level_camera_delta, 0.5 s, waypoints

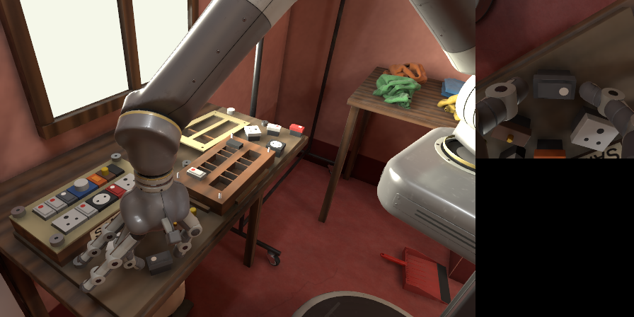R -117 504 398, -3 100 -2, -90 -3 -43, 54, tips 0 -40 176, 30 125 157, 0 37 178, -30 125 157. Camera 566, 4 57 82, 100 -7 0

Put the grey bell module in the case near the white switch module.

R500505501500500500499t500502500i500499501m500498500r500499501
